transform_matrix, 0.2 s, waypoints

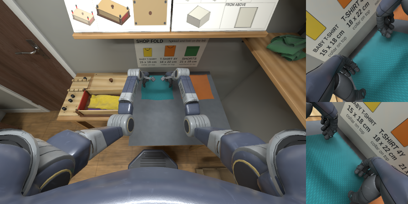R 657 -119 49, -1 0 -100, 96 27 -1, 47, tips 15 16 124, 21 78 125, 4 78 126, -13 78 122, -28 80 110. L 659 56 48, 1 -1 -100, -96 28 -2, 47, tips 15 -16 124, 21 -78 126, 4 -78 126, -13 -79 122, -28 -81 109. Base. Head 0 60. Camera 102 -1 724, 50 0 -87, 0 -100 0
right matrix: -0.272 0.962 -0.006 0.657 0.962 0.272 0.001 -0.119 0.002 -0.005 -1.000 0.049; gripper: 0.047; thumb: 0.015 0.016 0.124; index: 0.021 0.078 0.125; middle: 0.004 0.078 0.126; ring: -0.013 0.078 0.122; little: -0.028 0.080 0.110
left matrix: -0.280 -0.960 0.014 0.659 -0.960 0.280 -0.009 0.056 0.004 -0.016 -1.000 0.048; gripper: 0.047; thumb: 0.015 -0.016 0.124; index: 0.021 -0.078 0.126; middle: 0.004 -0.078 0.126; ring: -0.013 -0.079 0.122; little: -0.028 -0.081 0.109
base: 0.000 0.000 0.000
head: 0.001 1.048

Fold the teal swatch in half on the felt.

right matrix: -0.271 0.963 -0.002 0.661 0.963 0.271 0.000 -0.123 0.001 -0.002 -1.000 0.044; little: -0.028 0.081 0.110
left matrix: -0.279 -0.960 0.019 0.664 -0.960 0.279 -0.010 0.051 0.004 -0.021 -1.000 0.044; thumb: 0.015 -0.016 0.125; ring: -0.013 -0.078 0.122; little: -0.027 -0.080 0.109
